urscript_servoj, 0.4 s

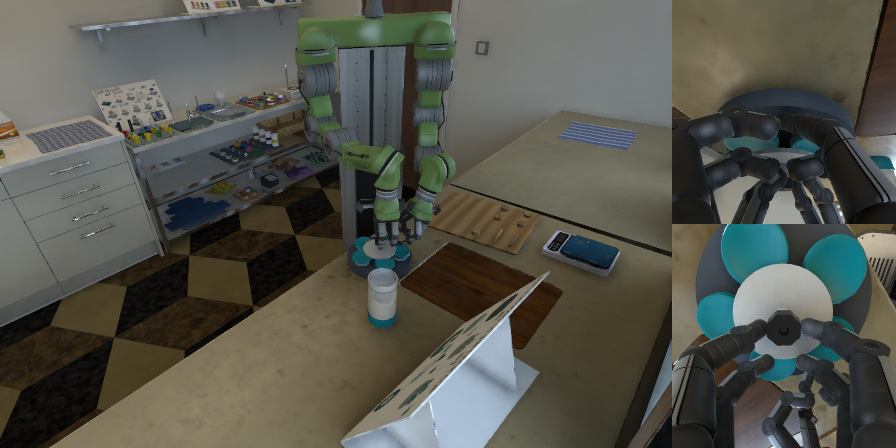R joints -25 0 75 30 131 133 -29, 513 5 78, 0 0 -100, -100 -9 0, 26, tips 18 -21 147, 18 22 146, -18 18 146, -18 -17 146. L joints -5 -21 47 90 161 121 -1, 471 66 39, 22 -40 -89, 88 48 0, 0, tips 0 0 147, 18 -11 108, -18 -11 108, -18 11 108. Torso joints 754. Base. Camera 1484 -105 759, -84 -3 -54, -1 100 -5
servoj([-0.4363, 0.0018, 1.3108, 0.5252, 2.2860, 2.3245, -0.5143]) # right
rq_move(202) # right
set_thumb([0.018, -0.021, 0.147]) # right
set_index([0.018, 0.022, 0.146]) # right
set_middle([-0.018, 0.018, 0.146]) # right
set_ring([-0.018, -0.017, 0.146]) # right
servoj([-0.0925, -0.3721, 0.8145, 1.5631, 2.8072, 2.1188, -0.0203]) # left
rq_move(255) # left
set_thumb([0.000, 0.000, 0.147]) # left
set_index([0.018, -0.011, 0.108]) # left
set_middle([-0.018, -0.011, 0.108]) # left
set_ring([-0.018, 0.011, 0.108]) # left
set_torso([0.754])
set_base([0.000, 0.000, 0.0000])

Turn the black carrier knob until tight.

servoj([-0.4352, 0.0063, 1.3032, 0.5290, 2.2834, 2.3288, -0.4863]) # right
rq_move(242) # right
set_thumb([0.018, 0.007, 0.133]) # right
set_index([0.018, -0.017, 0.126]) # right
set_middle([-0.018, -0.017, 0.128]) # right
set_ring([-0.018, 0.018, 0.127]) # right
servoj([-0.0946, -0.3716, 0.8105, 1.5597, 2.8077, 2.1152, -0.0186]) # left
set_thumb([0.001, 0.002, 0.148]) # left
set_index([0.018, -0.012, 0.109]) # left
set_middle([-0.018, -0.012, 0.108]) # left
set_ring([-0.018, 0.012, 0.108]) # left
